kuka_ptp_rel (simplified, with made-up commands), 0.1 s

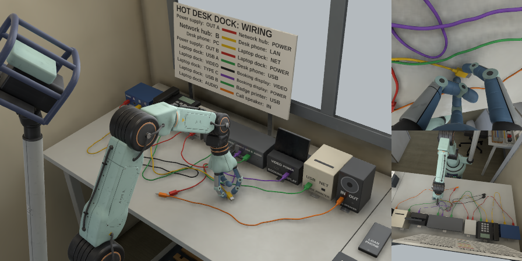R joints 3 13 96 -13 62 117, 476 -75 18, -8 -21 -97, -38 -90 23, 31, tips 0 29 102, 18 11 147, -18 11 147. Torso joints 41. Base. Camera -504 -883 1179, 59 56 -58, 65 -76 -7

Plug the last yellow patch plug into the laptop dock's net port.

PTP_REL {A1 0.01, A2 0.21, A3 0.18, A4 -0.05, A5 -0.38, A6 0.09}
GRIP(30.4)
